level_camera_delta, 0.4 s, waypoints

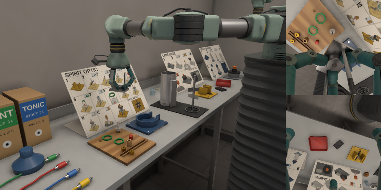R 736 86 1450, 0 100 0, -79 0 -61, 142, tips 0 -82 147, 71 41 147, -71 41 147. L -98 249 828, 0 100 0, -61 0 79, 23, tips 0 22 132, 15 -10 132, -16 -10 132. Base. Camera 458, 0 32 95, 100 1 0

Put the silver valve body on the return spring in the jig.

R500500500 L568473573500480500485t500493496i493504496m509506494
